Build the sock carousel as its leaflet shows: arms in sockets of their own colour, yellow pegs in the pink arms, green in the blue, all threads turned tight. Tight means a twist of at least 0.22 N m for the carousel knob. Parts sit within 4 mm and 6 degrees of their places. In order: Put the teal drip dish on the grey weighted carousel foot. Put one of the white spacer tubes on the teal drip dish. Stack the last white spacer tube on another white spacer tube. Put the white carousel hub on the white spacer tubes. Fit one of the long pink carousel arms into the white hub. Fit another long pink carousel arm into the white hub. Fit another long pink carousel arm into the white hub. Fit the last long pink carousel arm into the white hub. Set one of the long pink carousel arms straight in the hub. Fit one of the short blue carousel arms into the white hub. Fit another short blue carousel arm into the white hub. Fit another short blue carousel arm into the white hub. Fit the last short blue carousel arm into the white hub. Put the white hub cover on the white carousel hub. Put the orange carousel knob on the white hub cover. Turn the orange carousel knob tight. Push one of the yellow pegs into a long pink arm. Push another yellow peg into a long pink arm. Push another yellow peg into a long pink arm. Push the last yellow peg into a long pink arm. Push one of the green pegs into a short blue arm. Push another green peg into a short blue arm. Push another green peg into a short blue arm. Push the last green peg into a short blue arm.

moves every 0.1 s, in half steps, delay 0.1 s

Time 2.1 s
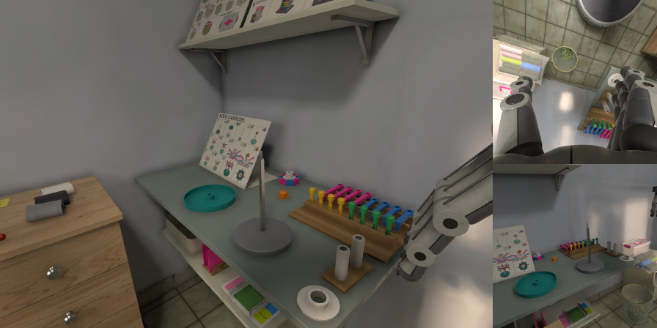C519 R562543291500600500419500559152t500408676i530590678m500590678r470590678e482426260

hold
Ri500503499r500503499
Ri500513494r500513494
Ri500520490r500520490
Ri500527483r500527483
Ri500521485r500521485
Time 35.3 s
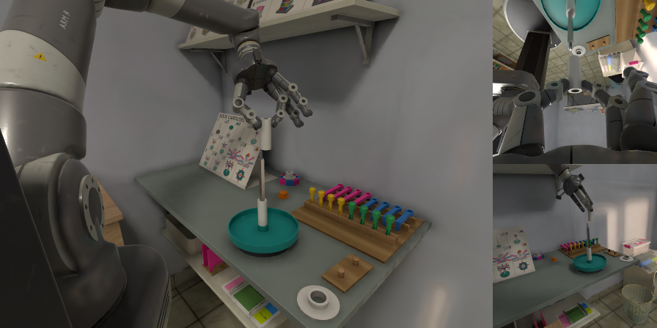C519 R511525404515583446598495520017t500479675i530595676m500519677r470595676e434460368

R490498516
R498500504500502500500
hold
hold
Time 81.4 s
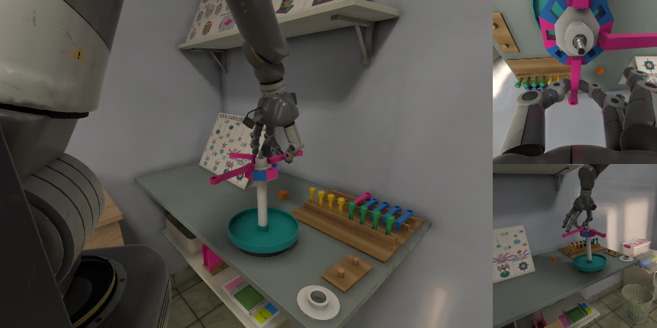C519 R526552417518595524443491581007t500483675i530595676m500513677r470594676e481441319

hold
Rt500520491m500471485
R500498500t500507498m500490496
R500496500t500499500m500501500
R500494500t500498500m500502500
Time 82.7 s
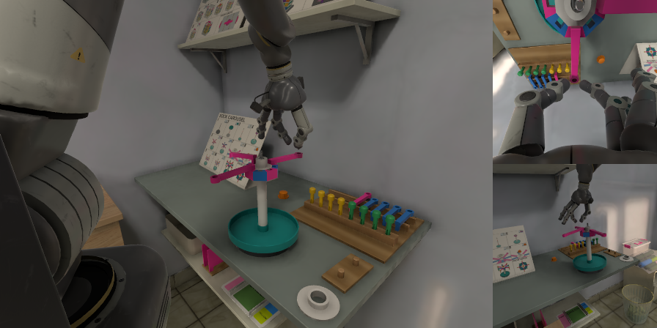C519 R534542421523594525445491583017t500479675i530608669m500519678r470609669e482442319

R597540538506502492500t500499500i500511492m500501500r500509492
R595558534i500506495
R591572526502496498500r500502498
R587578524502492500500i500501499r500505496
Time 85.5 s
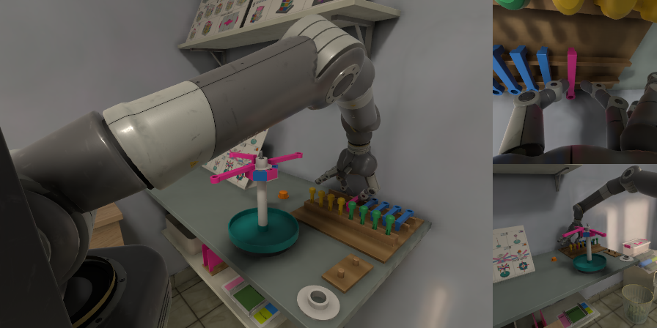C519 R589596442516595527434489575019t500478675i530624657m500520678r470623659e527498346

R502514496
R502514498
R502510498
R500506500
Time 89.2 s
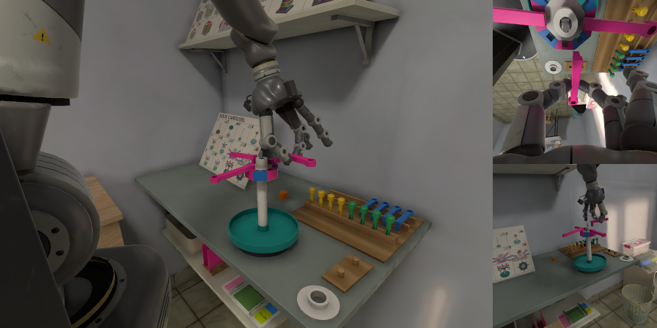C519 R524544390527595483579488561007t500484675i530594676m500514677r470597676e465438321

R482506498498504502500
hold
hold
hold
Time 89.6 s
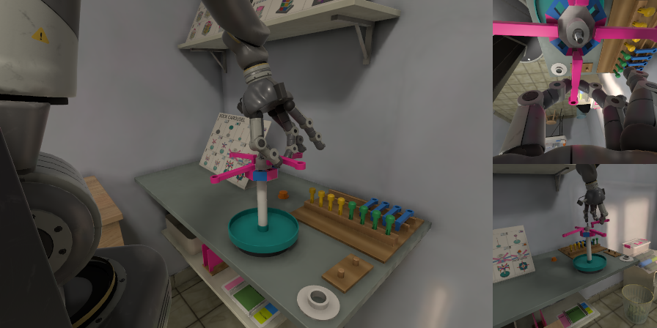C519 R520545389526595482580489558007t500484675i530594676m500514677r470597676e463437321

R502502500500500502500
R502506500
R502512500498498502500
R502514500
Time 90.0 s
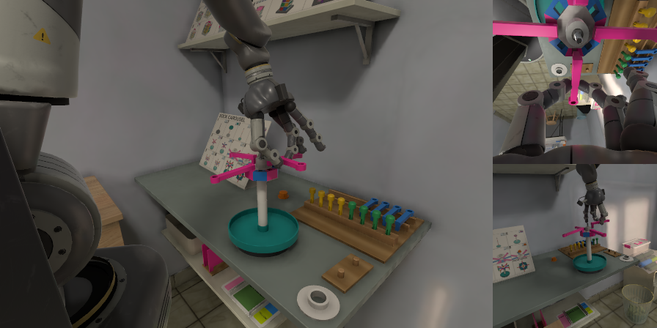C519 R521546389525595482580490559007t500484675i530594676m500514677r470597676e464437321

R502516500500500502500
R500516500
R500518500
R500520500
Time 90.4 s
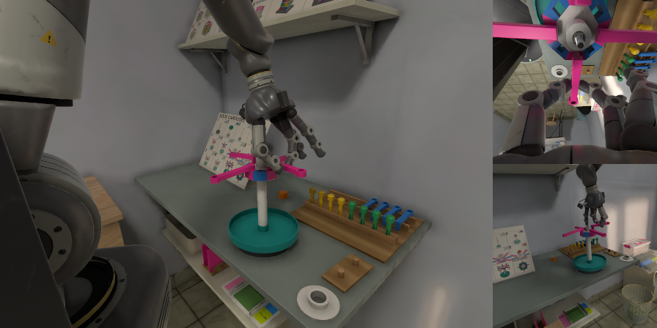C519 R521549389524595481580491559007t500484675i530594676m500514677r470597676e466438323

R500518500e512502502
R500512500
R500506498
hold
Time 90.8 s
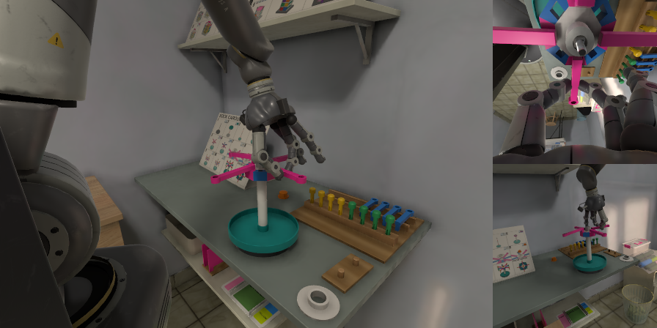C519 R521553389524595481580491559007t500484675i530594676m500514677r470597676e468439324

hold
hold
hold
Rt500519492m500470485
R500502500t500506498m500489496
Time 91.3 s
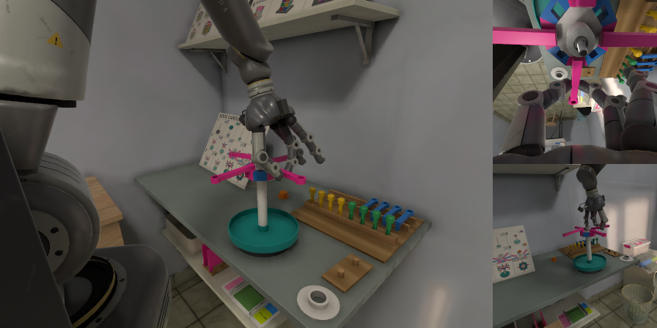C519 R521553389524595482580491559007t500484675i530594676m500514677r470597676e468439324

Rt500499500m500501500
R500498500t500498500m500502500
Rt500497500m500503500
R500496500t500496499m500503499
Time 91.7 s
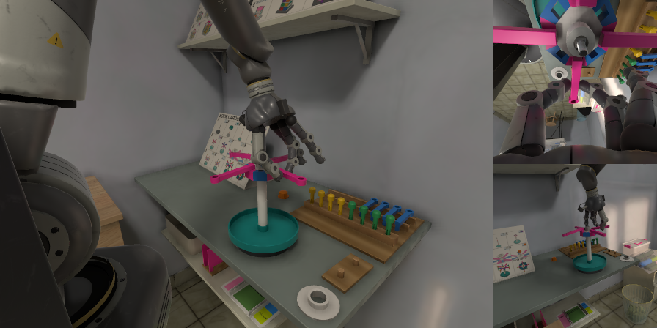C519 R521553389524595482580491559012t500481675i530594676m500517678r470597676e468439324

R500492500t500494500i500514493m500506500r500513492
R500484500i500520489r500517490
R496470504r500516490
R492458510502498502500i500515490r500515489
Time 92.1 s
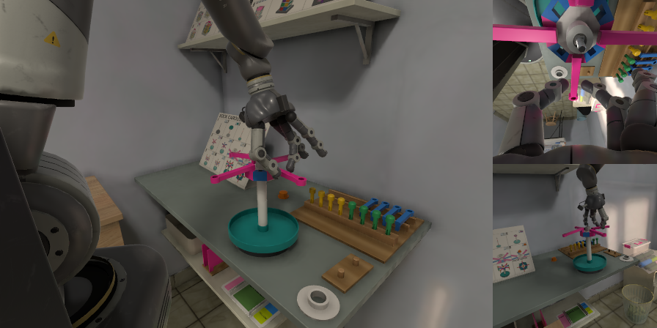C519 R521550389524595482580491559023t500476675i530609668m500522678r470610668e467438323

R481448524506498504500i500512491r500511491
R469442539510500506500i500509493r500508493
R455450557512500510500i500505496r500504496
R446464571514498512500r500502498
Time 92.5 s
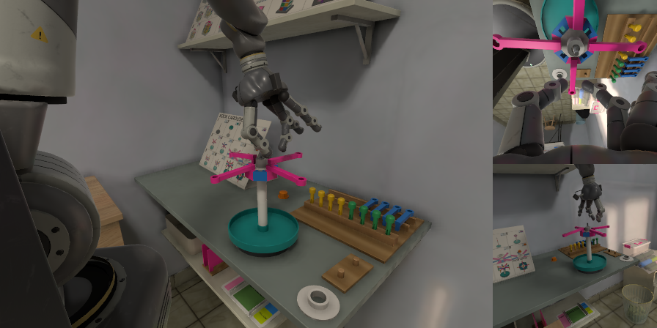C519 R515538396521597488580490559024t500475675i530623658m500523678r470623658e463437321

R442488579516498512500
R442508581518498512500
R452524573516498512500
R461532561514498510500
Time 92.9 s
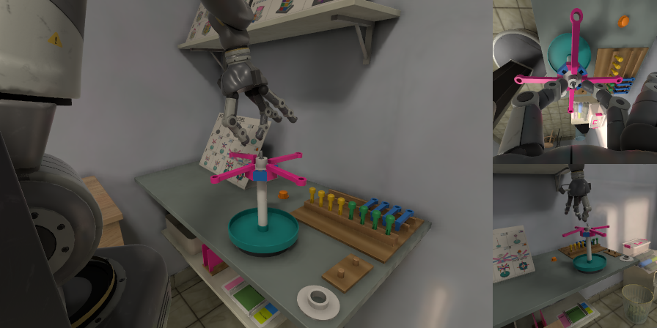C519 R503537414513599500580490559024t500475675i530624657m500523678r470624657e464438324

R473530543512498508500e520508514
R483520524508500506500
R494510510
hold
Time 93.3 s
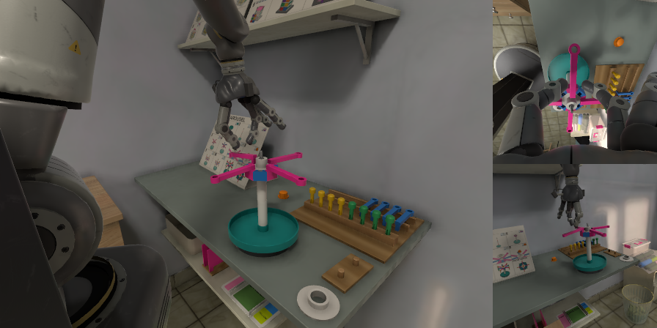C519 R497542422508599506580490559024t500475675i530624657m500523678r470624657e468440328

R500502500502500500500
hold
hold
R500510500
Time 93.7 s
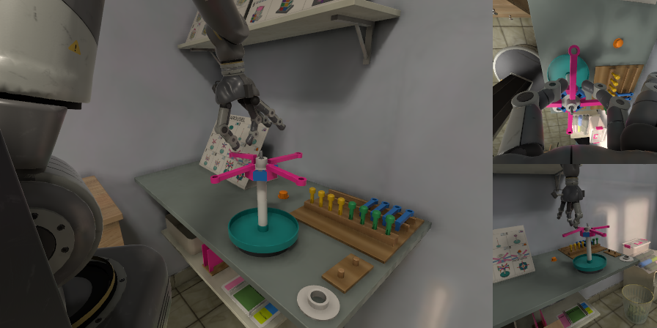C519 R497543422508599507580489559024t500475675i530624657m500523678r470624657e468440328

R500522500500500498500
R502532500
R500536500
R500528500
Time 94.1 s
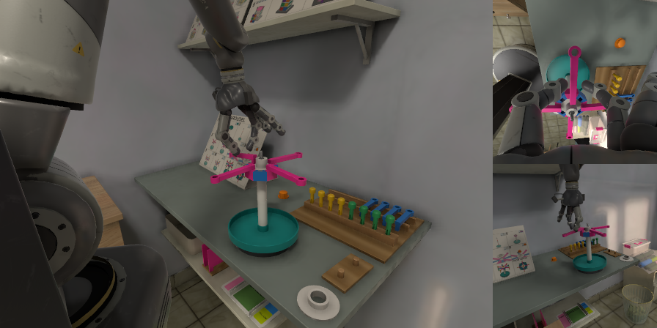C519 R497548423509599507580489559024t500475675i530624657m500523678r470624657e469440329

R502516500
R500508498
hold
hold
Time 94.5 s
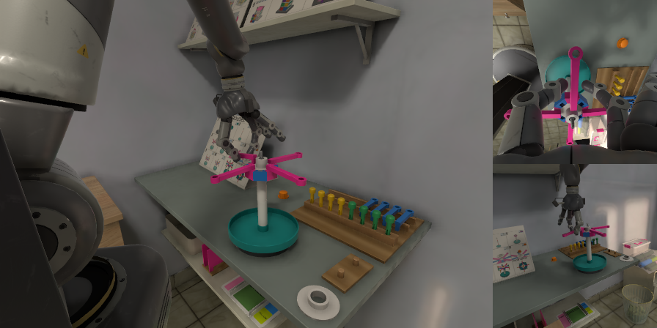C519 R497551422509599507580489559024t500475675i530624657m500523678r470624657e470441331

hold
Rt500504500m500496500
hold
Rm500496500
Rt500504500m500496500
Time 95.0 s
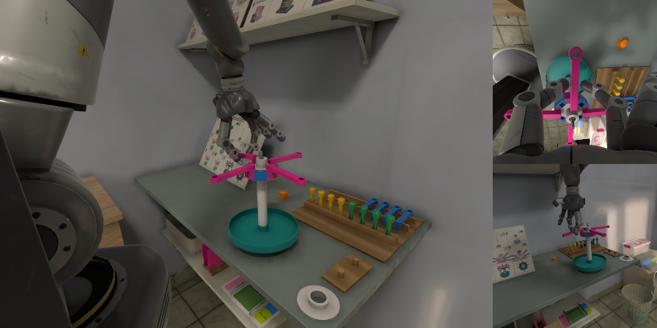C519 R497551422509599507580489559018t500478675i530624657m500520678r470624657e470441331

Rm500496500
Rt500504500m500496500
Rt500504500m500496500
Rt500503499m500494498
Rt500512495i500497503m500479490r500496504
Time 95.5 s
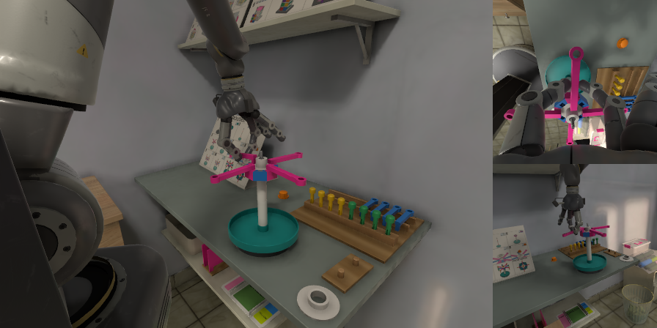C519 R497551422509599507580489559011t500481676i530624657m500516678r470624657e470441331

Rt500521490i500493506m500466481r500493506
R500500498502500502500t500525487i500491508m500463478r500492506
R502496498508500506500i500492506m500463479r500492506
R504494496512500510500i500491506r500492506
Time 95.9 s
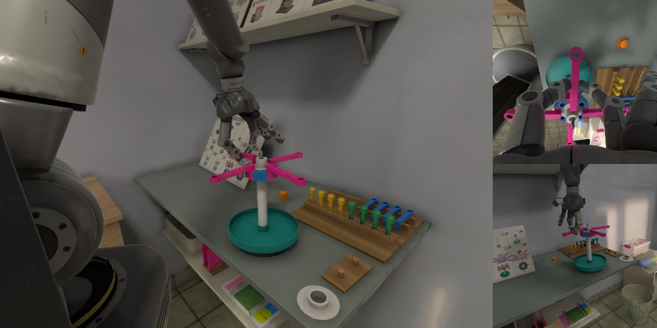C519 R497551422508599508580489559007t500483675i530619662m500514677r470618662e470441330

R504494494516500512500t500524488i500494504r500492505
R502500494514500510500r500492505
R500508496508502506500i500502499r500492505
R500512500r500492505
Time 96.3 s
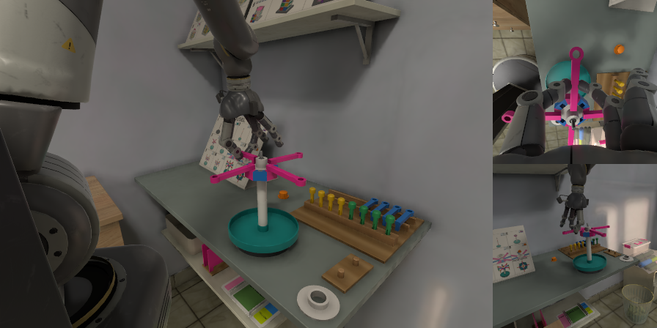C519 R498551421501598518581489558007t500483675i530605672m500514677r470608669e469439325

R502510500r500492505
Rr500492504
R500500500
hold
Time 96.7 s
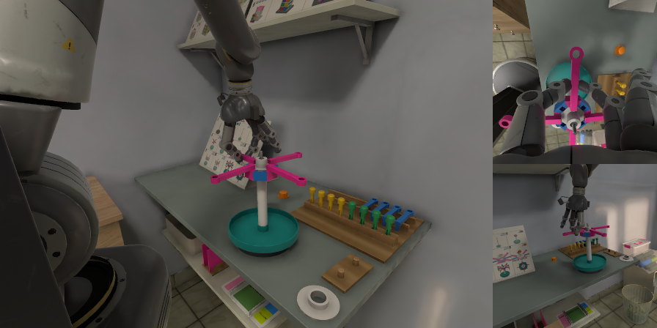C519 R498553421500598519582489557007t500483675i530607671m500514677r470599675e470439325

hold
R500502500t500518492m500471486r500499500
Rt500506497m500490496
Rt500499500m500501500r500501500
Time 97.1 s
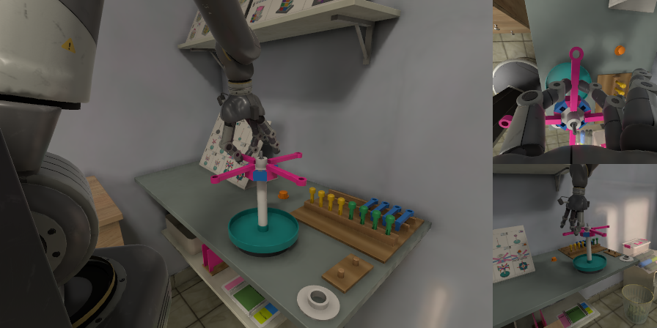C519 R498553421500598519582489557007t500483675i530607671m500514677r470595676e470439325

R500498500t500498500m500502500
Rt500498500m500502500
R500496500
R500490500t500499500
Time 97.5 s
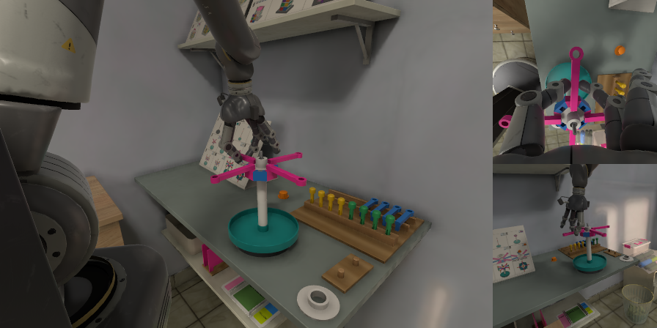C519 R498553422500598519582489557013t500481675i530607671m500517677r470597676e470439325

R500482500
R506470502500498500500
R514460504498494498500i500507495m500502500r500511494
R534450505494486496500t500499500m500503500r500517490
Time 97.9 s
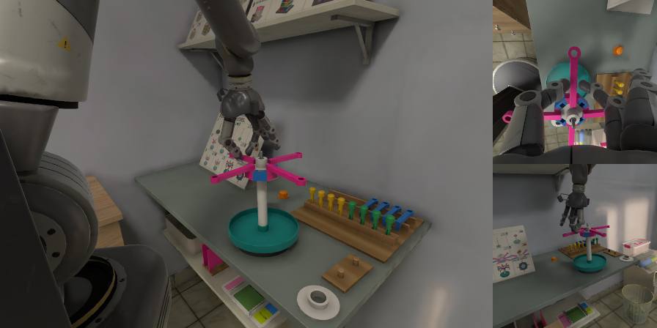C519 R498549422500598519581489557014t500480675i530607671m500517677r470596676e468439324

R554444505490480492500t500498501i500513490r500516490
R576452498486470486500i500510492m500502501r500515489
R592466492484460482500i500509493r500512490e540516517
R602484482484456478500i500506495r500509493
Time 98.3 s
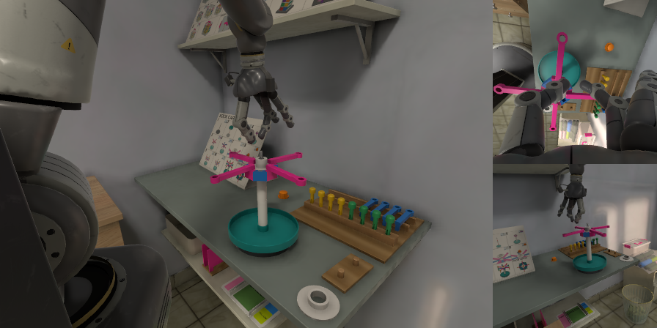C519 R510537422504599513570488570018t500478676i530618663m500520678r470615665e471440326

R605502474483454476500t500499500r500506496
R601520472485452474500
R599536474489450476500
R600550480494452478500i500501499
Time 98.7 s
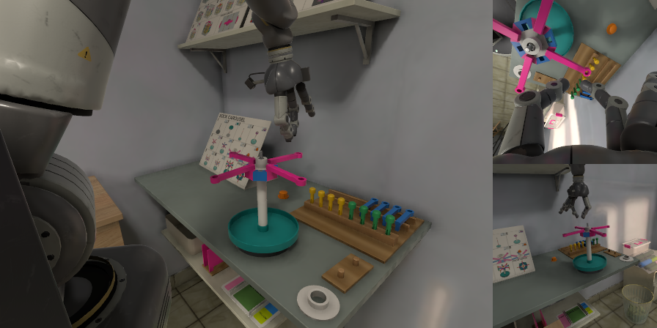C519 R533537417518598505539489592019t500478676i530624658m500520678r470625657e479443328

R596560490496454480500r500501499
R590568502498456486500e558528503
R588572512502458490500r500502498
R587574522502460492500
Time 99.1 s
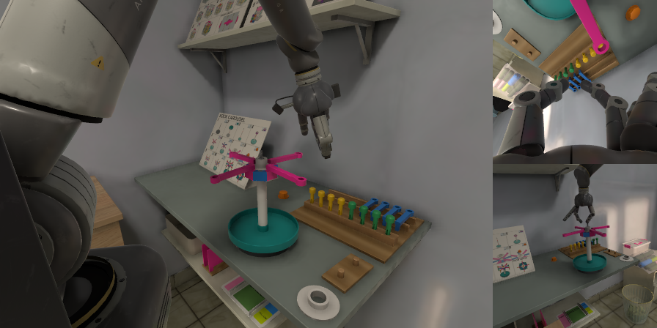C519 R554549414528596509502490600020t500477676i530625657m500520678r470623659e489447329

R581574530502460496500
R577578536502462498500
R579578538502462500500r500503497
R575580542502460500500
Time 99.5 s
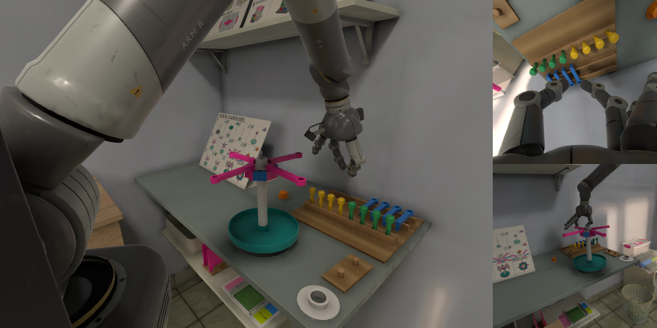C519 R573566420526595517472491596020t500477676i530625657m500520678r470623659e506460332

R571580540502460500500
R563576533504462500500
R553566527504468500500
R536546517502476498500
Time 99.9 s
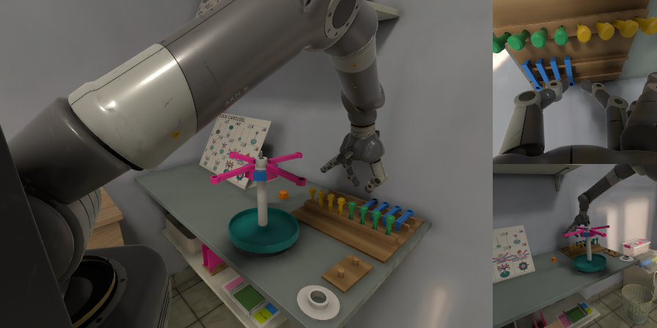C519 R589583428519595524445490583020t500477676i530625657m500520678r470622659e523481336

R522528512502484498500
R510512506
R502504502502498500500e508510494
hold
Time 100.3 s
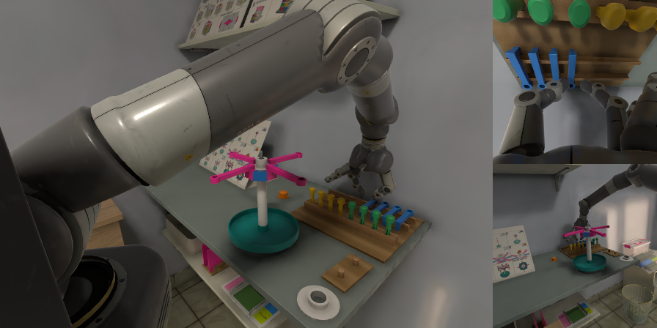C519 R595590431516595527435490575020t500477676i530625657m500520678r470622659e528491338

hold
R500500500
hold
Re494494506
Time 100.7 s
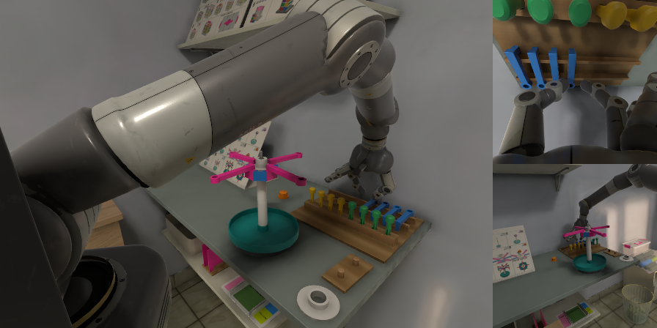C519 R595590431516595527434489574020t500477676i530625657m500520678r470622659e528492337

Re486486516
Re480482522
Re479484524
Re479486524
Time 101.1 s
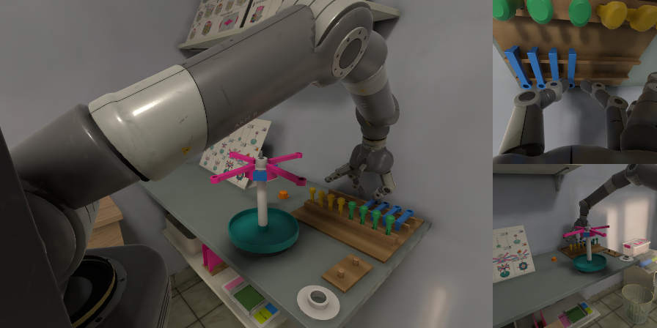C519 R595590431515595527434489574020t500477676i530625657m500520678r470622659e526489340

Re479486524
Re479488526
Re479490526
Re479490524
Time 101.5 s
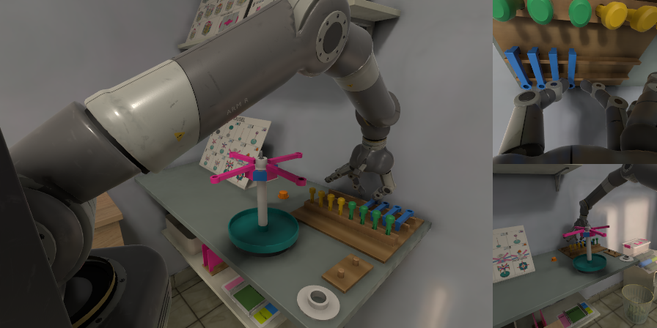C519 R595590431515595527434489574020t500477676i530625657m500520678r470622659e521487346

Re479492526
Re479494526
hold
hold
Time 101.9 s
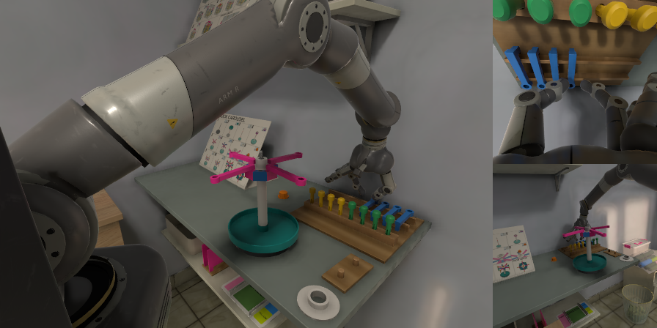C519 R595590431515595527434489574020t500477676i530625657m500520678r470622659e517485352

hold
hold
R498510500
R496522500
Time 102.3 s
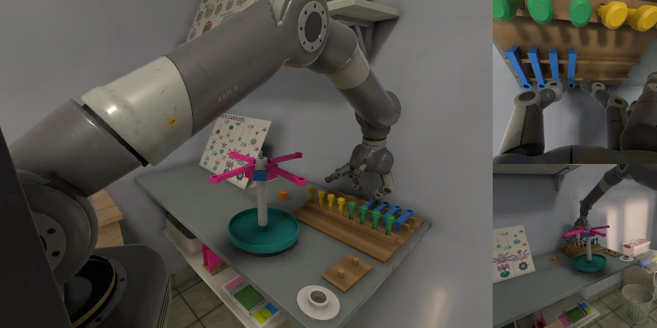C519 R595591431516595527434489574020t500477676i530625657m500520678r470622659e516485352

R498528500
R498524500
R498514502
R496504504
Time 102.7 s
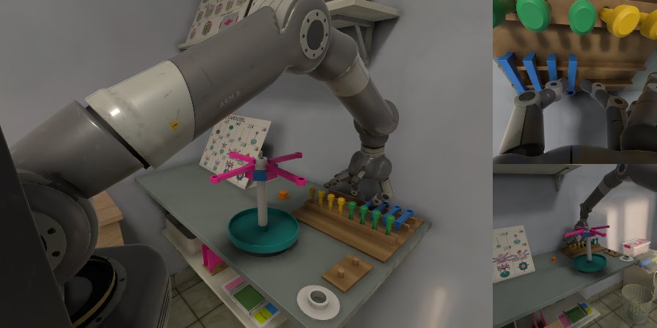C519 R594596431515595527434489575020t500477676i530625657m500520678r470622659e517487353

R490500510
R488500514
R490502510
R496504504
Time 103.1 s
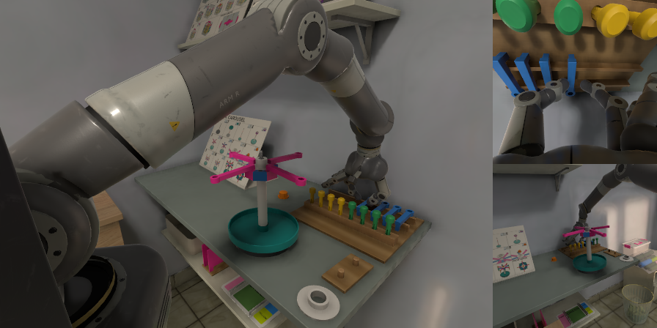C519 R592596434516595527434489574020t500477676i530625657m500520678r470622659e517487354

R500508500
R502514498
R502514496
R502510498
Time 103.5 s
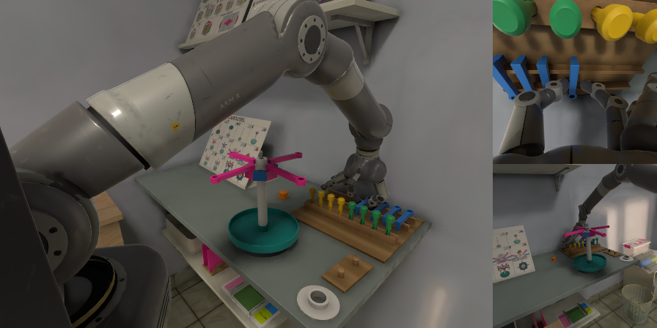C519 R592599433516595527434489575020t500477676i530625657m500520678r470622659e517488354

R500506500
hold
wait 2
R500500500t500505500m500494500r500502498
R500502500
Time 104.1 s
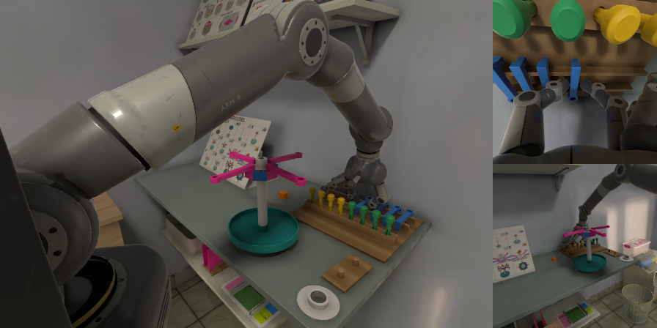C519 R592600433516595527434489575020t500477676i530625657m500520678r470622659e517489355

Rt500505500m500494500
R500498500t500505500m500494500r500503497
Rt500509497i500498502m500485494r500502498
R500496500t500518491i500494505m500471484r500498501
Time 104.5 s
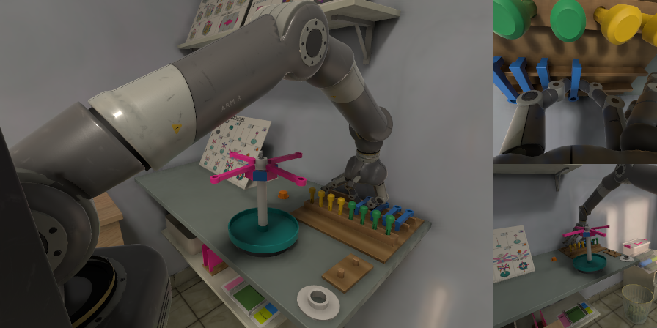C519 R593600433516595527434489575011t500481676i530625657m500516679r470621660e517489355

R500492500t500526486i500493506m500460475r500495504
R498484500i500492506m500462477r500493505
R498474500t500526487i500492506m500461477r500495504
R498462500i500492506r500497502
